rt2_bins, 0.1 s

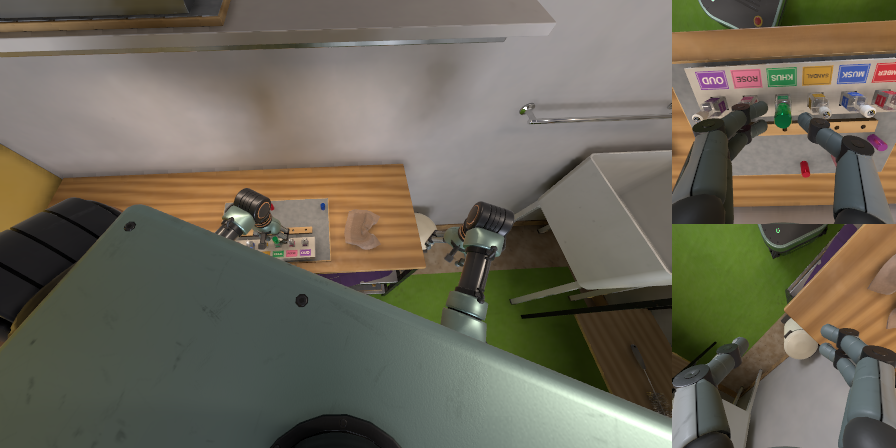R 453 -206 163, 0 0 -100, 32 95 0, 80, tips 0 -49 146, 12 48 146, -12 48 146. L 314 339 102, 0 0 -100, -33 94 0, 32, tips 0 25 145, 12 -24 147, -12 -24 147. Base. Head 22 64. Camera 108 23 865, 40 16 -90, 37 -93 0

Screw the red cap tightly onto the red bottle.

0 128 128 128 128 128 128 93 128 128 128 128 128 128 128 128 128 129 128 134 128 128 128 190 128 128 128 128 128 128 128 128 128 128 128 128 128 128
